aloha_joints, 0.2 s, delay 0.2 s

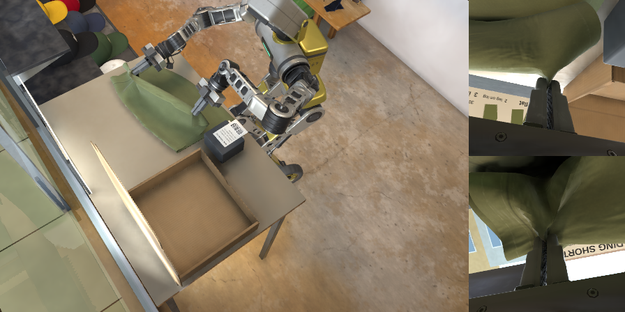R joints 53 35 -47 104 -162 52 -137, 632 -125 104, 93 27 -26, -28 96 0, 3. L joints 124 39 -108 126 69 -86 103, 460 158 131, 68 19 -71, -28 96 0, 3. Torso joints 292. Base. Camera 678 1009 1403, -20 -43 -88, -94 34 5
[2.172, 0.682, -1.892, 2.207, 1.209, -1.509, 1.798, 0.03, 0.923, 0.611, -0.828, 1.809, -2.833, 0.900, -2.391, 0.03, 0.292, 0.000, 0.000, 0.000]

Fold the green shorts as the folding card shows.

[2.166, 0.654, -1.906, 2.311, 1.199, -1.542, 1.925, 0.01, 0.798, 0.568, -0.703, 1.862, -2.864, 0.933, -2.482, 0.00, 0.293, 0.000, 0.000, 0.000]
